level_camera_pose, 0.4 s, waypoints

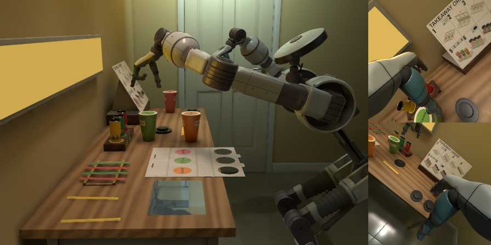R 213 248 2171, 0 100 0, -98 0 -18, 119, tips 21 -14 152, 30 130 154, 6 130 155. L -196 258 1772, 0 100 -3, 97 0 -25, 83, tips 21 12 152, 23 -128 153, 8 -55 98. Base. Camera 1359, 0 25 97, 100 1 0
R553562793500600500402500482119t500500500i500500500m500500500 L451564693500600497597500475083t500500500i500500500m500500500 B500500500

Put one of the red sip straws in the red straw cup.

L451564692500600497597500475083t500497500i499504500m501500495
